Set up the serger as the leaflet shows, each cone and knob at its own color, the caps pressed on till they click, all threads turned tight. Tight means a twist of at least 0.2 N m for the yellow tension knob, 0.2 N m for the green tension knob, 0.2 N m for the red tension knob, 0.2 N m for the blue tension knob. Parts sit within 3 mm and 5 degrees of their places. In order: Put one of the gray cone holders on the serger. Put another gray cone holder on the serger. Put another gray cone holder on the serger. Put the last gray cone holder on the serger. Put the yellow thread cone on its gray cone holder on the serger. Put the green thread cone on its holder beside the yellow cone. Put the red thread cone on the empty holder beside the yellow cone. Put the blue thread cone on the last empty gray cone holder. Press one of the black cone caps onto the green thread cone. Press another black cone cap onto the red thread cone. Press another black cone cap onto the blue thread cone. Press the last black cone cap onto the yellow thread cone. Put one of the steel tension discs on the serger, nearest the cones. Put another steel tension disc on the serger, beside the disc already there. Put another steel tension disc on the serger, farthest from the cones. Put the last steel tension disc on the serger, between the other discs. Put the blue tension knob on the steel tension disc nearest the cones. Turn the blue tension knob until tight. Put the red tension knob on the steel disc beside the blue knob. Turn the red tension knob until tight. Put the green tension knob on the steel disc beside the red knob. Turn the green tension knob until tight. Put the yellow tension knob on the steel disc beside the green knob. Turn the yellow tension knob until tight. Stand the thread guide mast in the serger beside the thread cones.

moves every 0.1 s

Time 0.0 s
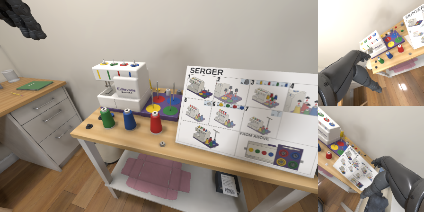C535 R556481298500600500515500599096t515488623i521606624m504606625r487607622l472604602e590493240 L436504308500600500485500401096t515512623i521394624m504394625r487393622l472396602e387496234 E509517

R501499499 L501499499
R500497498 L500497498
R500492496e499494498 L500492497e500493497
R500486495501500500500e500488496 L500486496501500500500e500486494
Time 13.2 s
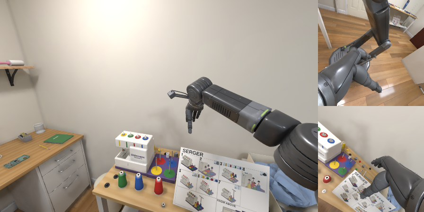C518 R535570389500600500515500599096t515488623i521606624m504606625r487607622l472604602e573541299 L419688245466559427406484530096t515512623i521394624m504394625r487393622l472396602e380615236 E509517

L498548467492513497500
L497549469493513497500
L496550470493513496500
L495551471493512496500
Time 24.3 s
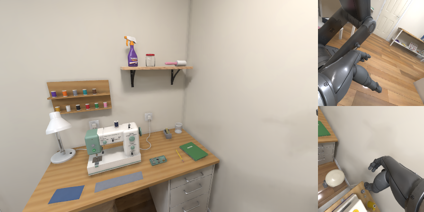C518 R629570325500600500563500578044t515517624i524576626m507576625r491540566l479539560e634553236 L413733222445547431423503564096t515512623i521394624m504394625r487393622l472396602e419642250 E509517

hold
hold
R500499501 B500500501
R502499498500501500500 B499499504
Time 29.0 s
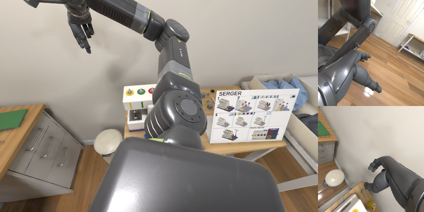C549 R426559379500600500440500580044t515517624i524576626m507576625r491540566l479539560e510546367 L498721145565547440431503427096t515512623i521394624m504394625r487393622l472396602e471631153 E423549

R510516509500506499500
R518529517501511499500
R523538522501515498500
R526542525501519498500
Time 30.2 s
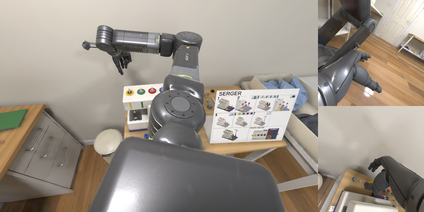C549 R451601403507600499508500600044t515517624i524576626m507576625r491540566l479539560e524553366 L498721145565547440431503427096t515512623i521394624m504394625r487393622l472396602e471631153 E423549

R514539514500520497500
R513540513500521497500
R511541512500521497500
R510543511499520498500
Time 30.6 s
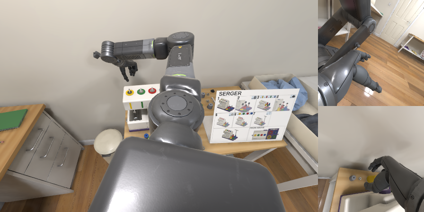C549 R457617408510599496536500593044t515517624i524576626m507576625r491540566l479539560e519554367 L498721145565547440431503427096t515512623i521394624m504394625r487393622l472396602e471631153 E423549

R509546509499520498500
R508550508499521498500e472504503
R506553506499520498500e465507502
R504555505499519498500
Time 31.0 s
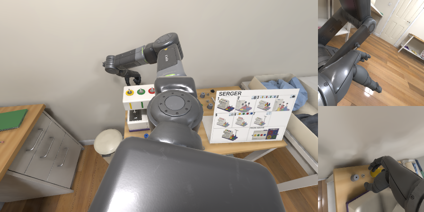C549 R460637411511599491560500580044t515517624i524576626m507576625r491540566l479539560e508556368 L498721145565547440431503427096t515512623i521394624m504394625r487393622l472396602e471631153 E423549

R503555503499517498500
R501544502500512499500
R500530500500506500500
R499514499500502500500
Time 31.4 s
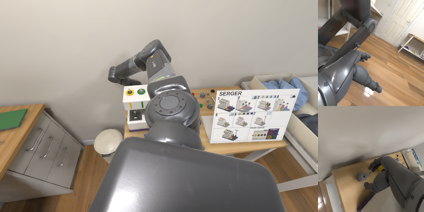C549 R461654412511599489571500570044t515517624i524576626m507576625r491540566l479539560e496562366 L499721145565547440431503427096t515512623i521394624m504394625r487393622l472396602e471631152 E423549

hold
hold
hold
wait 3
R499510500
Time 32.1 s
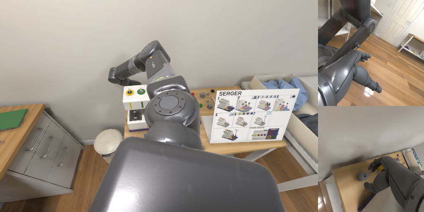C549 R461654412511599489571500570044t515517624i524576626m507576625r491540566l479539560e495563366 L498721145565547440431503427096t515512623i521394624m504394625r487393622l472396602e471631152 E423549

R499520501
R499521501
R499513500
hold
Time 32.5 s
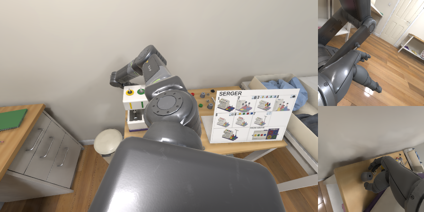C549 R461661412511599489571500570044t515517624i524576626m507576625r491540566l479539560e492567365 L499721145565547440431503427096t515512623i521394624m504394625r487393622l472396602e471631152 E423549

R499501499
hold
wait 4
Rt500506500i500494500m500494500
Rt500511500i500488500m500489500
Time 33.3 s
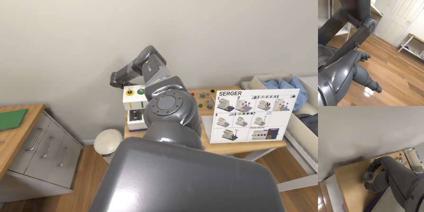C549 R461662412511599489571500570038t515520624i524573626m507573625r491540566l479539560e491567365 L498721145565547440431503427096t515512623i521394624m504394625r487393622l472396602e471631152 E423549

Rt500512500i500487500m500488500
Rt500510500i500494500m500495500
Rt500500499
Rt501510497i499494498m499495498r500500499l500500499
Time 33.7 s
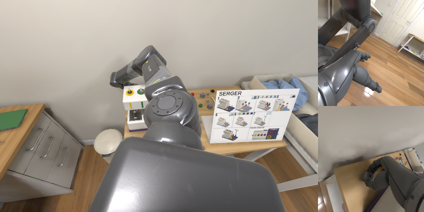C549 R461662412511599489571500570026t515525625i524566626m507567626r491540566l479539560e491567365 L498721145565547440431503427096t515512623i521394624m504394625r487393622l472396602e471631152 E423549

Rt502521493i498488496m499489495r500500497l500500497
Rt503528490i498485495m499487494
R499493499r500500497l501500497
R499484499500499500500t503527490i497485495m500487495r500500497
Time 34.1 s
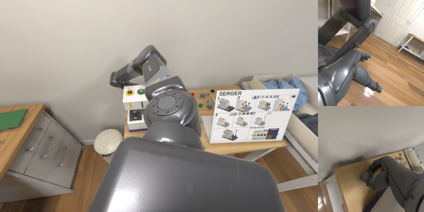C549 R461660412511599489571500570022t515528624i525564625m506565625r491540562l479539556e492567365 L499721145565547440431503427096t515512623i521394624m504394625r487393622l472396602e471631152 E423549

R498468498500496500500t503527491i497485495l501501498
R498453497500490500500r499500497l500500498
R496442495500486500500
R495439492500483500500r500500497l500500498
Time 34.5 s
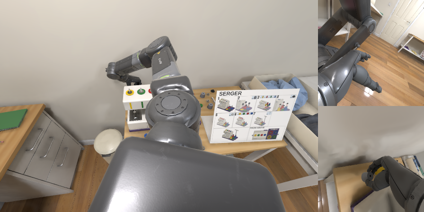C549 R460642411512599490561500580022t515528624i524564625m506565625r490540559l479540554e502559367 L498721145565547440431503427096t515512623i521394624m504394625r487393622l472396602e471631152 E423549

R492441488500482499500
R489442485500480499500
R486445481500479500500r500501499l500501499
R484448478500479500500
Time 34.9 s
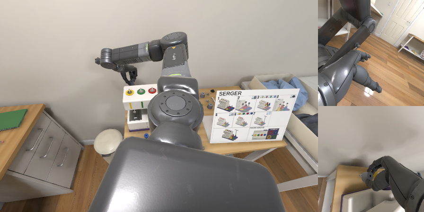C549 R456620405514599494537500593022t515528624i524564625m506565625r491540558l479540552e514555367 L498721145565547440431503427096t515512623i521394624m504394625r487393622l472396602e471631152 E423549

R482453474500479500500
R480458471500479499500r499501499l500501499
R477463468500479499500
R476467466500479500500
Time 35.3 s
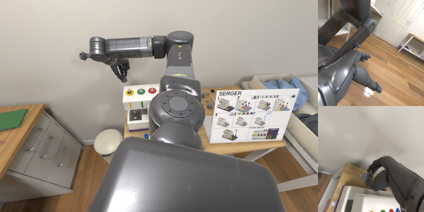C549 R449604394516599499509499600022t515528624i524564625m506565625r490541557l478542551e518553367 L498721145565547440431503427096t515512623i521394624m504394625r487393622l472396602e471631152 E423549

R474471464500479500500r500502499
R473476462499479500500
R472480460499480499500
R472484458500480500500e484493501
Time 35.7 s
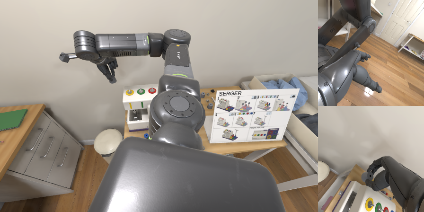C549 R439595380516599503481500598022t515528624i524564625m506565625r490543556l478542551e514552367 L498721145565547440431503427096t515512623i521394624m504394625r487393622l472396602e471631152 E423549

R470487457500479500500e481491501 Le500500501
R469489456500479500500e478490501
R469490454499479500500
R468490452499480500500
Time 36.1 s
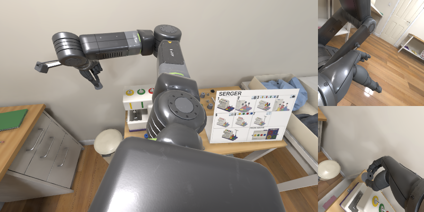C549 R427591362514599508454500589022t515528624i524564625m506565625r490543556l478542551e506549368 L498722145565547440431503427096t515512623i521394624m504394625r487393622l472396602e471631153 E423549

R467491451500480500500
R466490450500480500500
R465489450500481500500e462486493
R466489450500483500500e459486490
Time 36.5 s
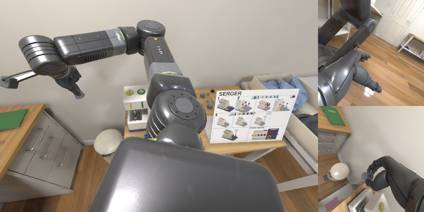C549 R414587343511599511433499574022t515528624i524564625m506565625r490543556l478542551e492545366 L498722145565547440431503427096t515512623i521394624m504394625r487393622l472396602e471631153 E423549

R470490456500486500500e462489489
R477493466499490500500e472493491
R486496481499495500500
R494498492
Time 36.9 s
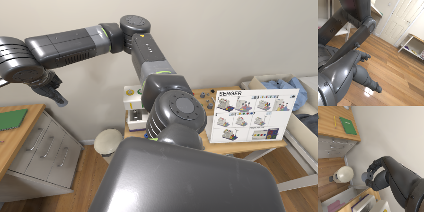C549 R406585332510599512424500565022t515528624i524564625m506565625r490543556l478542551e480542363 L499721145565547440431503427096t515512623i521394624m504394625r487393622l472396602e472631153 E423549

hold
hold
hold
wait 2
R500500501
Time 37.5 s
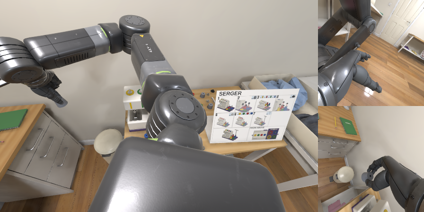C549 R406585332510599512424500565022t515528624i524564625m506565625r490543556l478542551e479542362 L499721145565547440431503427096t515512623i521394624m504394625r487393622l472396602e472631153 E423549

hold
hold
hold
B499500499
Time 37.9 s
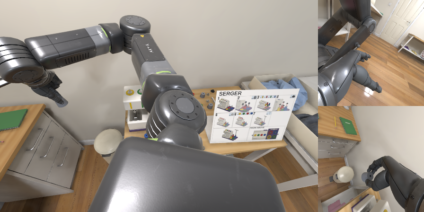C549 R406585332510599512424500565022t515528624i524564625m506565625r490543556l478542551e479542363 L499721145565547440431503427096t515512623i521394624m504394625r487393622l472396602e472631153 E423549

B493497495
B481491488
B467485480
B454481473
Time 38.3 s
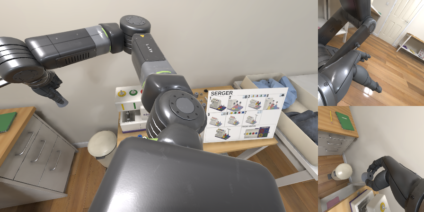C549 R408586332511599512424500565022t515528624i524564625m506565625r490543556l478542551e479542362 L500722145565546440431503427096t515512623i521394624m504394625r487393622l472396602e473631152 E423549

B447478468
R503498500 B444477466
B446477467
B452480470
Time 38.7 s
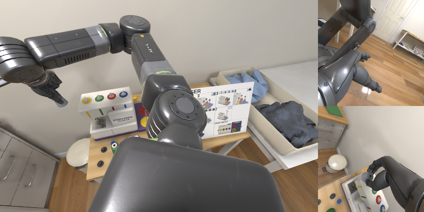C549 R406585332510599512424500565022t515528624i524564625m506565625r490543556l478542551e474542361 L498721145565547440431503427096t515512623i521394624m504394625r487393622l472396602e469631151 E423549

B462484476
B475489484
B488495493
B493495495
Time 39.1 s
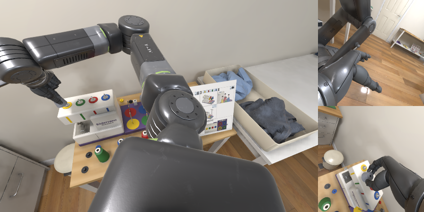C549 R405585332510599512424500565022t515528624i524564625m506565625r490543556l478542551e476542362 L497721145565547440431503427096t515512623i521394624m504394625r487393622l472396602e469631153 E423549

B485490490
B472481480
B460474472
B452468467
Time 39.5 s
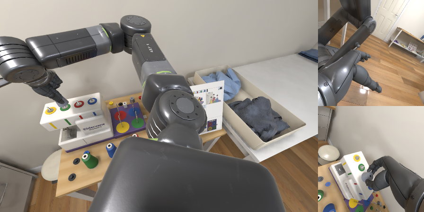C549 R408585332510599512424500565022t515528624i524564625m506565625r490543556l478542551e478542362 L500722145565547440431503427096t515512623i521394624m504394625r487393622l472396602e472631152 E423549

B449466466
B449467466
B455471470
B464477475
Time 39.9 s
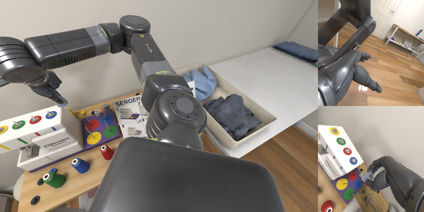C549 R406585332510599512424500565022t515528624i524564625m506565625r490543556l478542551e475542361 L498721144565547440431503427096t515512623i521394624m504394625r487393622l472396602e469631151 E423549

B475483482
B488492491
hold
hold
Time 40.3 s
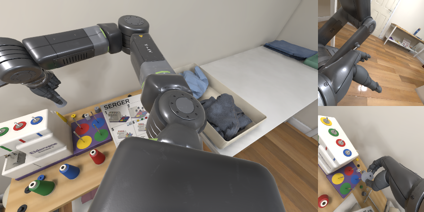C549 R405585331510599512424500565022t515528624i524564625m506565625r490543556l478542551e478542362 L498721144565547440431503427096t515512623i521394624m504394625r487393622l472396602e470631153 E423549

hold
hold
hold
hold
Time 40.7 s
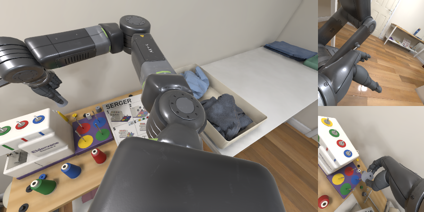C549 R406585332510599512424500565022t515528624i524564625m506565625r490543556l478542551e479542363 L498721145565547440431503427096t515512623i521394624m504394625r487393622l472396602e471631153 E423549

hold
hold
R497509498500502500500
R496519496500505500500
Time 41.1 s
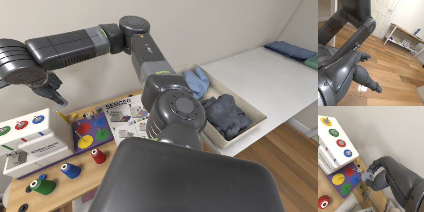C549 R406587332510599512425500567022t515528624i524564625m506565625r490543556l478542551e479542363 L499721145565547440431503427096t515512623i521394624m504394625r487393622l472396602e472631153 E423549

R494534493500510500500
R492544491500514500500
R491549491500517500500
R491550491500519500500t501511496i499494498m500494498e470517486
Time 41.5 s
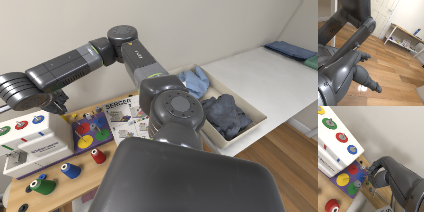C549 R403604328512599509440500580000t516546619i522555623m506554621r490543556l478542551e471548360 L499721145565547440431503427096t515512623i521394624m504394625r487393622l472396602e472631153 E423549

R491550491500518500500t501507498i499494499m500496500e470517484
R493547492500516500500t499486506i501507503m500508505r500497510l501497509
R496530495500510500500
hold
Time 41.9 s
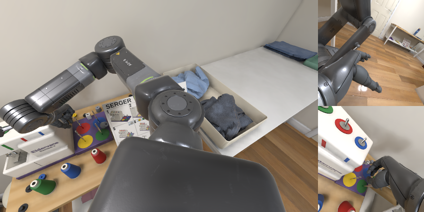C549 R401619326514599507455500589010t515535624i523560625m506560625r490540565l479539559e461554354 L499721145565547440431503427096t515512623i521394624m504394625r487393622l472396602e472631152 E423549

Rl500500501
R500499500t500498500
hold
hold
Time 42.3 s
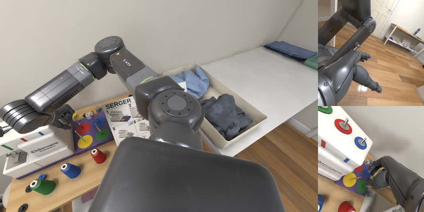C549 R401619326514599507455500589014t515532624i523561626m506561626r490540566l479539559e461554354 L499721145565547440431503427096t515512623i521394624m504394625r487393622l472396602e472631152 E423549

hold
hold
hold
hold
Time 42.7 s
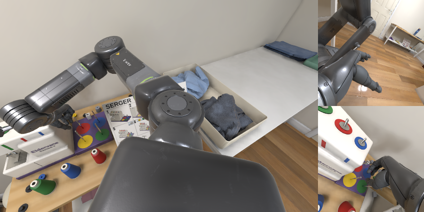C549 R401619326514599507455500589014t515532624i523561626m506561626r490540566l479539559e461554354 L499721145565547440431503427096t515512623i521394624m504394625r487393622l472396602e472631152 E423549

R500489503500497501500t500499500m500501500
R500479508499494502500t500494500i500506500m500507500
R499468521498488504500t500488500i500512500m500512500
R499466534496483505500t500486500i500514500m500514500
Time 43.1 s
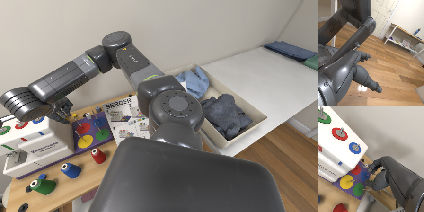C549 R401610331510599507446500584031t515524624i523570626m506570626r490540566l479539559e467552358 L499721145565547440431503427096t515512623i521394624m504394625r487393622l472396602e472631153 E423549

R500471544496480505500i500510500
R501479547495480505500
R502486547495480505500
R503490545495480505500
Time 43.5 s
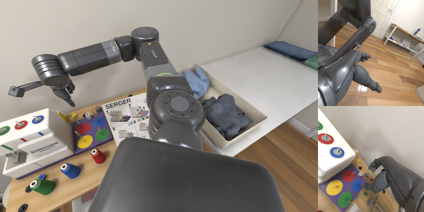C549 R401603349502600501425501566045t515517624i523577626m506577626r490540566l479539559e488550366 L499721145565547440431503427096t515512623i521394624m504394625r487393622l472396602e472631152 E423549

R505493543495480505500
R507495542494480504500
R511497540494479504500
R516498536494479503500
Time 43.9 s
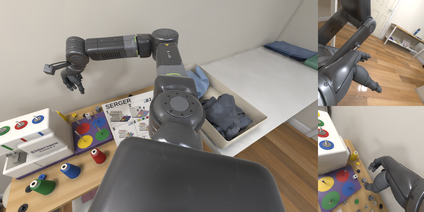C549 R405601365497600493410501543045t515517624i523577626m506577626r490540566l479539559e504552368 L499721145565547440431503427096t515512623i521394624m504394625r487393622l472396602e472631152 E423549

R523499528494480503500
R529499518494480503500
R533501505494480502500
R534503495493479501500
